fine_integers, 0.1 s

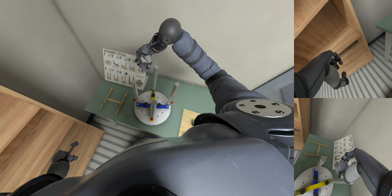R 483 -141 441, -5 3 -100, 88 47 -3, 27, tips 15 25 123, 23 66 125, 6 69 125, -10 43 56, -22 42 51. L 240 416 133, 0 0 -100, -64 -77 0, 14, tips 17 -27 106, 17 -67 108, 6 -44 74, -10 -40 66, -21 -39 60. Base. Head -20 62. Camera 111 -22 822, 44 -16 -88, -34 -94 0
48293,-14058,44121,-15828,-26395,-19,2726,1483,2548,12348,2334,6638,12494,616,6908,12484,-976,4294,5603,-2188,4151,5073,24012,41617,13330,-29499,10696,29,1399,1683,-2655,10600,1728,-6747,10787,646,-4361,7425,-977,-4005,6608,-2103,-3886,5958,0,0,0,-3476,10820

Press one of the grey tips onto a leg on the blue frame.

47102,-9053,44517,-14018,-27879,-74,1263,1890,6445,10570,2064,4522,11699,531,4703,11487,-986,4316,5597,-2153,4153,5065,24000,41623,13330,-29502,10700,21,1373,1627,-2686,10616,1721,-6770,10787,647,-4382,7373,-985,-4016,6551,-2083,-3954,5953,0,0,2,-3451,10812
